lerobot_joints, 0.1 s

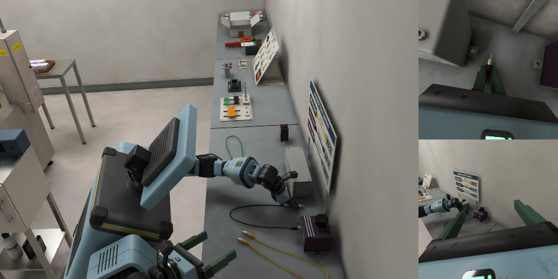R joints 55 68 53 138 -77 77 8, 330 -339 432, 86 50 -7, 50 -82 29, 110. L joints 94 23 -58 80 -139 78 38, 704 146 16, 55 -8 -83, -13 -99 1, 13. Torso joints 369. Base. Camera 301 -937 1163, 5 82 -57, 99 -12 -9
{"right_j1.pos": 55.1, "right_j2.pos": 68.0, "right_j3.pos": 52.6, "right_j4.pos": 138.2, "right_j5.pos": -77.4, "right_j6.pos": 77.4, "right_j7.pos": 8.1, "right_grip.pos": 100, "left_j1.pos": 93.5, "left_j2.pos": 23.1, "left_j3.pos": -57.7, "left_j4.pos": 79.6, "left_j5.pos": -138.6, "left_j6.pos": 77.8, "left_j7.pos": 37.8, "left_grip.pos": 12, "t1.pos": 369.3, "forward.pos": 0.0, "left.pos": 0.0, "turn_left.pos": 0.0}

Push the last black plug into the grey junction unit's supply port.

{"right_j1.pos": 55.1, "right_j2.pos": 68.1, "right_j3.pos": 52.5, "right_j4.pos": 138.2, "right_j5.pos": -77.4, "right_j6.pos": 77.3, "right_j7.pos": 8.1, "right_grip.pos": 100, "left_j1.pos": 93.5, "left_j2.pos": 23.1, "left_j3.pos": -57.7, "left_j4.pos": 79.5, "left_j5.pos": -138.6, "left_j6.pos": 77.6, "left_j7.pos": 37.7, "left_grip.pos": 0, "t1.pos": 369.2, "forward.pos": 0.0, "left.pos": 0.0, "turn_left.pos": 0.0}
